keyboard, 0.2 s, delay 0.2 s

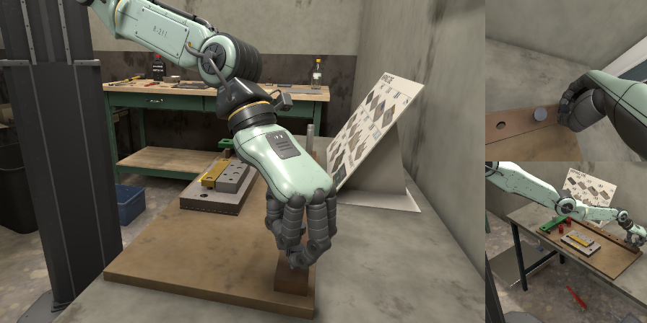R 73 248 372, 0 100 0, 60 0 -80, 17, tips 20 38 148, 31 75 150, 8 73 150, -13 49 76. Base. Camera 321, 0 33 94, 100 -2 0

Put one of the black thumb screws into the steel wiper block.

> r13 x15 ring 0 1 -3
